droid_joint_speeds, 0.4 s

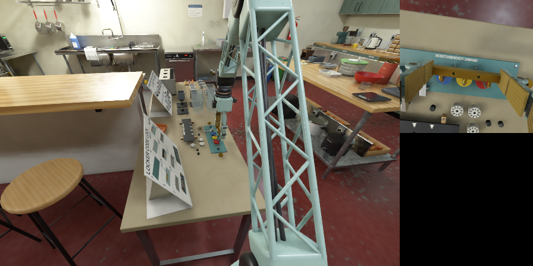R joints 29 40 98 1 43 83, 725 -385 76, -1 2 -100, -92 39 2, 123. Torso joints 34. Base. Head -31 36. Camera 55 165 680, 69 -41 -59, -51 -86 0

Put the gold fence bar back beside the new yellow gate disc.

[0.00, 0.05, 0.02, 0.00, -0.07, 0.00, 0.36, 0.000, 0.000, 0.000, 0.000, 0.00, 0.00]
